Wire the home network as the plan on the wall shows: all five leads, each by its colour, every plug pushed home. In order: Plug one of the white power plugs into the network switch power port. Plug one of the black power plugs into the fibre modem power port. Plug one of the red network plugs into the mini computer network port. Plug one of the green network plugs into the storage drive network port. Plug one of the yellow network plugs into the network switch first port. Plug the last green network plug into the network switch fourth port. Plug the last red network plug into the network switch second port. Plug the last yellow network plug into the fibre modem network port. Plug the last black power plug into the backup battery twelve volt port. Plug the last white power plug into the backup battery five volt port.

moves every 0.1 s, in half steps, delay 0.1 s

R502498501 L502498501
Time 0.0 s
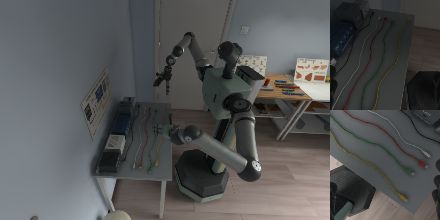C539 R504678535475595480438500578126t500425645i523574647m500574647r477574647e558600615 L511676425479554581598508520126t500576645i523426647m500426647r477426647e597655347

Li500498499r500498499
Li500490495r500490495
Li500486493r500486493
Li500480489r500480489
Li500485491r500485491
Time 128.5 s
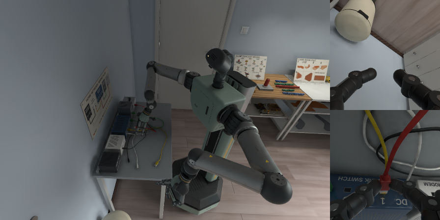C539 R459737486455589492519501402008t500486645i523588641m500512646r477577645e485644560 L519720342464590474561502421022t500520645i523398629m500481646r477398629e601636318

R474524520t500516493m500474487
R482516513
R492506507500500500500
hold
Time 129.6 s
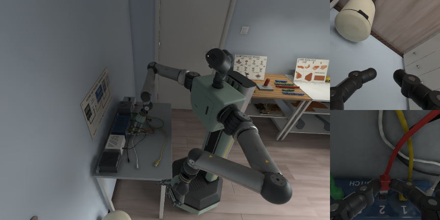C539 R453742491454589496512502401008t500486645i523588641m500512646r477577645e486646563 L519721342464590474561502421022t500520645i523398629m500481646r477398629e601636318

R489498503495500502500
R486498506495500502500
R486498506495500502500
R485498503496500500500
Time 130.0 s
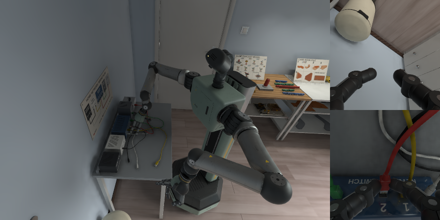C539 R450742492454588493512499401008t500486645i523588641m500512646r477577645e488646565 L519721342464590474561502421022t500520645i523398629m500481646r477398629e601636318

R486498502
R487498500497500501500
R488498501
hold
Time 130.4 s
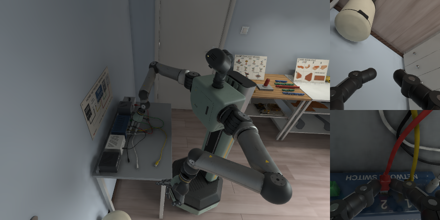C539 R447742492454588491512496401008t500486645i523588641m500512646r477577645e489647567 L519721342464590474561502421022t500520645i523398629m500481646r477398629e601636318

R497498501t500518491m500472485r500501500
Rt500522489m500467481
Rt500518491m500472485r500499500
Rt500523488m500465479r500499500
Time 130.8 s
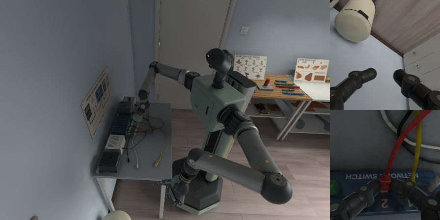C539 R446742492454588491512496401008t500487644i523588641m500512646r477577645e489647567 L519721342464590474561502421022t500520645i523398629m500481646r477398629e601636318

R492500503t500526485m500461474
R486498502t500529483m500457470r500501500
R479498501t500532480m500454465
R477498502t500533479m500453462
R472498501
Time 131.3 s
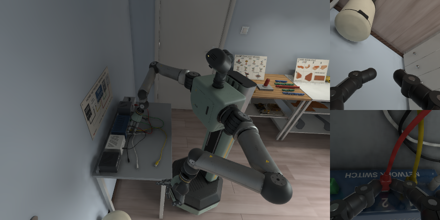C539 R445742492454588491513496401007t500488644i523589640m500513646r477578645e489647567 L519720342464590474561502421022t500520645i523398629m500481646r477398629e601636318

R470498502
R474498502
hold
R477498502
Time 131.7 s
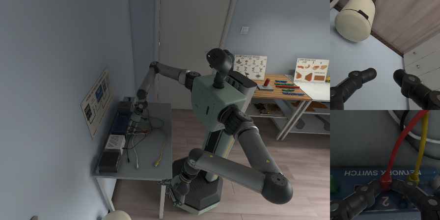C539 R443742492455589490513496401007t500488643i523589640m500513646r477578645e489647567 L520720342464590474561502421022t500520645i523398629m500481646r477398629e601636318

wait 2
R484498501
R490498502t500531480m500453463
R495500502t500523487i500503498m500462475r500505498
R499500502t500506497i500504497m500485493r500517490
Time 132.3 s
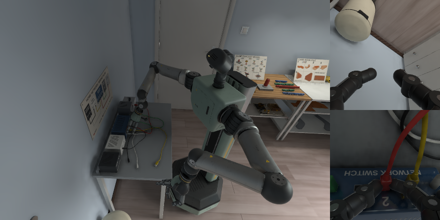C539 R443742492454588490513496401007t500488643i523589640m500513646r477578645e489647567 L519721342464590474561502421022t500520645i523398629m500481646r477398629e601636318

Rt500493501i500511492m500504500r500515491
R500496500t500491501m500507500r500513491
R511484501500500500500t500491502i500509493m500507501r500512491
R528470499499496497500t500494501i500507494e503480508
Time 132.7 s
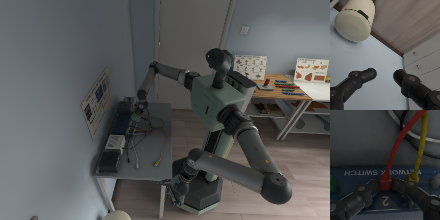C539 R443742492454588491512496401015t500483644i523596635m500516646r477593636e489647567 L519721342465590474561502421022t500520645i523398629m500481646r477398629e601636318

R543458486501490498500t500498500i500504496m500501500e501480503
R552454468500486500500i500503497e496482494
R552466443502478501500t500501500
R546480420502470501500t500499500i500501499m500501500
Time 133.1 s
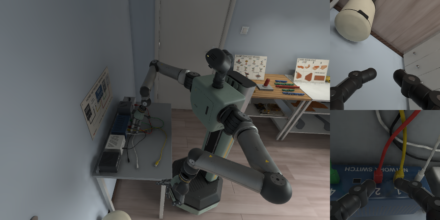C539 R451734489455588488519496402023t500479645i523601630m500520647r477602629e490643568 L519720342464590474561502421022t500520645i523398629m500481646r477398629e601636318

R544490410503466499500
R548496412502466501500
R552498417502464501500e463498441
R551500423502464501500e467498442
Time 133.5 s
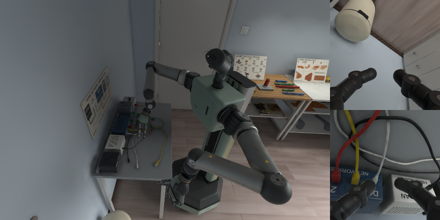C539 R462732471458588479541498409025t500478645i523602629m500520647r477602629e482642557 L519721342465590474561502421022t500520645i523398629m500481646r477398629e601636318

R549502426500466500500e476502447
R551504427500466500500e475504444
R551502427502464501500
R550502429502464501500
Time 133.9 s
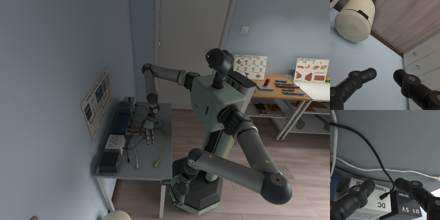C539 R473732455465588470564499423025t500478645i523602629m500520647r477602629e476642544 L519721342464590474561502421022t500520645i523398629m500481646r477398629e601636318

R551502427500464500500
R550502429500464500500
R552502425501464503500e486506430
R553504424501466503500e488502422
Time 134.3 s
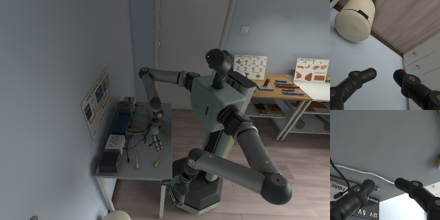C539 R485733439474589462582500443025t500478645i523602629m500521647r477602629e473644530 L519721342464590474561502421022t500520645i523398629m500481646r477398629e601637318

R554506422500466500500e493506427
R553506424500468500500
R547514434500472500500
R537528449500478500500
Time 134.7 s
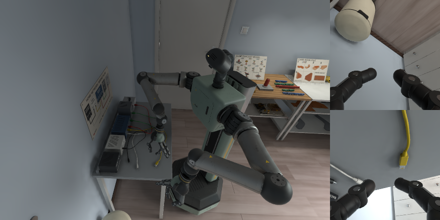C539 R497734423483589457594502465025t500478645i523602629m500521647r477602629e471645513 L519720341464590475561502421022t500520645i523398629m500481646r477398629e601636318

R522536471500486500500
R509540491500492500500
R504536502500496500500
R501526503
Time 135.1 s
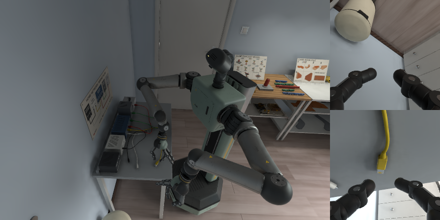C539 R502742415488589456597502477025t500478645i523602629m500521647r477602629e472651506 L519721341464590475561502421022t500520645i523398629m500481646r477398629e601636318

R499514502
hold
hold
hold
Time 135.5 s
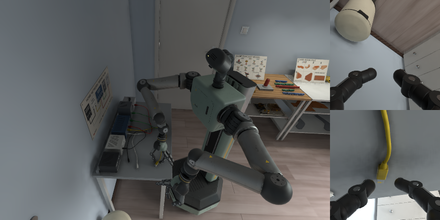C539 R502746415488589456597502477025t500478645i523602629m500521647r477602629e472654506 L519721341464590475561502421022t500520645i523398629m500481646r477398629e601636318

R501504507m500499500
R500512509500498500500t500506498i500498502m500489496r500499501
R501516507t500501500i500501500m500499500r500500499e500508504
R500516504t500505499i500500501m500493498r500499500e500506500
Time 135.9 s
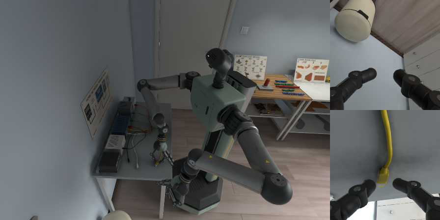C539 R502748416489589456598502478018t500480644i523602630m500515645r477602630e472655507 L519721341464590475561502421022t500520645i523398629m500481646r477398629e601636318

R499514502t500512496i500496503m500483493r500497502
R501510503t500499501i500500499m500503501r500502498
R501506503i500502498m500508503r500502498
Rt500495502m500510504
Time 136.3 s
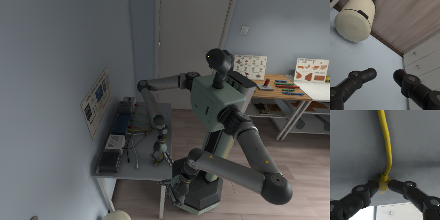C539 R502750416489589456598502478013t500482644i523600631m500513645r477597634e472656507 L519721341464590475561502421022t500520645i523398629m500481646r477398629e601636318

Rm500506502
hold
Rt500499501m500502501r500507494
R501502503t500503501m500497501
R503502504t500504501
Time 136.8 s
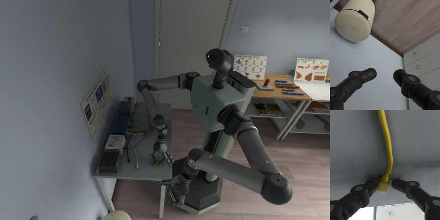C539 R502750416489589456598502478018t500481644i523603629m500516646r477598633e472657507 L519721341464590475561502421022t500520645i523398629m500481646r477398629e601636318

Rt500505500m500496500
Rt500506500m500495500
R502504501500500500500t500506500m500495500
Rt500507497i500499501m500491496r500500499
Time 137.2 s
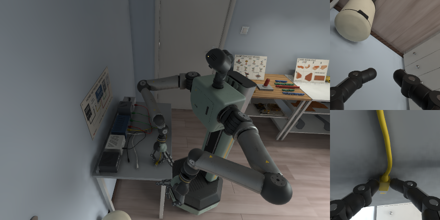C539 R502750416488589456598502478012t500483646i523603629m500514647r477602630e472657507 L519721341464590475561502421022t500520645i523398629m500481646r477398629e601636318

R504504502t500520490i500496504m500471484r500498502
R504500502t500532481i500494505m500457468r500495504
R504482502500502500500t500534478i500494505m500454464r500494505
R501458503498508499500i500494505m500454463r500493505
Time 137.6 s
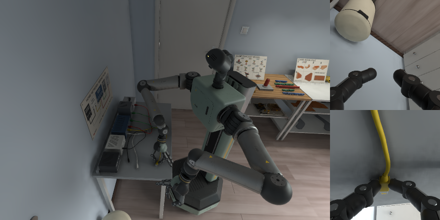C539 R502750416488589456598502478008t500486644i523598633m500511646r477597634e472657507 L519721341464590475561502421022t500520645i523398629m500481646r477398629e601636318

R493442510498520499500t500528484i500494505m500459471r500494505
R485440517500530500500t500523488i500493505m500465478r500493505
R473454527500534500500t500517492i500493505m500472485r500493504e496462498
R462472534500536500500t500518492i500495504m500470484r500495503e496468507
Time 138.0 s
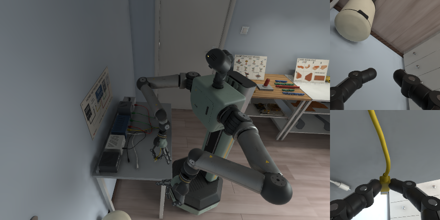C539 R500739419481589458593502462008t500487644i523591639m500512646r477590639e471650506 L519721341464590474561502421022t500520645i523398629m500481646r477398629e601636318

R455484540500536500500i500495503m500471484r500497502
R457490541500536500500t500516493i500498501m500475487r500496502
R460494538500536500500i500501499r500498501
R461496536502536501500
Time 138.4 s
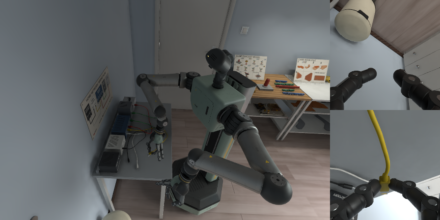C539 R490736426471589465579501439008t500486644i523583644m500512646r477584643e471646509 L519721342464590474561502421022t500520645i523398629m500481646r477398629e601636318

R461498536502536501500r500499500
R461498536499536502500
R459498535499534502500e501474498
R458498537500534500500i500505497r500497501e499464493
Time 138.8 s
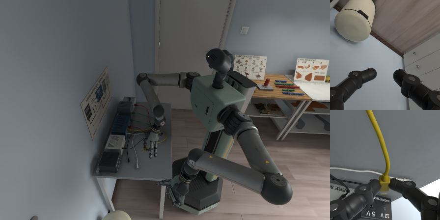C539 R480736434462589474560502420008t500486644i523583644m500512646r477582643e471645511 L519721341464590475561502421022t500520645i523398629m500481646r477398629e601636318

R458496537500536500500e501466489
R458498537500536500500r500496502e503466490
R454502537500536500500e502478496
R450502540500536500500e501490503
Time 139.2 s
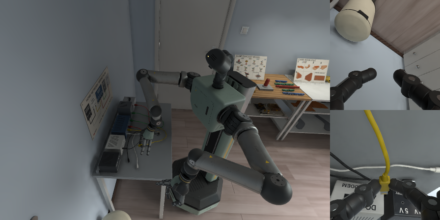C539 R470736441456589485537502407008t500486644i523587641m500512646r477579645e471637509 L519721341464590475561502421022t500520645i523398629m500481646r477398629e601636318

R448508541500534500500e499506511
R449514537500532500500e499512511
R453520530500522500500
R459522522502512501500
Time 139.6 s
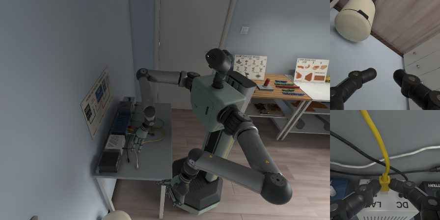C539 R459738449454589496513502401008t500486644i523587641m500512646r477577645e471636511 L519721342464590474561502421022t500520645i523398629m500481646r477398629e601636318

R469518516
R480514512
hold
R498500504
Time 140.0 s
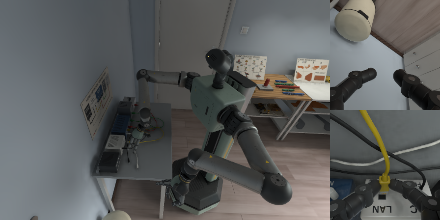C539 R452742451454589498509503400008t500486644i523587641m500512646r477577646e471639514 L519721341464590475561502421022t500520645i523398629m500481646r477398629e601636318

hold
hold
hold
hold
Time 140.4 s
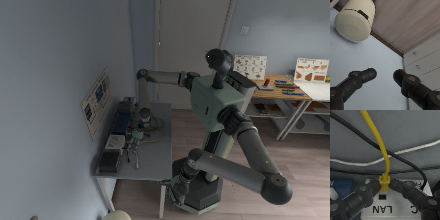C539 R452742451454589498509503400008t500486644i523587641m500512646r477577646e471639514 L519721341464590475561502421022t500520645i523398629m500481646r477398629e601636318

hold
R495500502497500501500
R487500503496502500500
R484500505494502499500
